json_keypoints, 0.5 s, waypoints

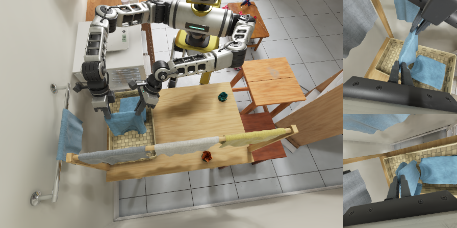R 641 -268 227, 37 8 -92, -85 -37 -37, 7. L 594 -153 229, 55 -38 -75, -78 -55 -30, 7. Base. Camera 838 57 885, -38 -10 -92, -25 97 0
{"right": {"points": [596.3, -277.5, 338.3, 652.3, -262.9, 232.3, 629.6, -272.6, 222.3]}, "left": {"points": [527.9, -107.3, 318.7, 583.1, -160.3, 225.2, 604.6, -145.2, 233.4]}, "base": [0.0, 0.0, 0.000]}

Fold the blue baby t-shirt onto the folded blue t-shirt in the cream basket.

{"right": {"points": [596.1, -280.7, 333.0, 651.8, -266.5, 227.0, 630.1, -275.8, 217.4]}, "left": {"points": [527.6, -110.4, 314.6, 582.7, -163.6, 221.2, 604.6, -148.2, 229.5]}, "base": [0.0, 0.1, 0.000]}
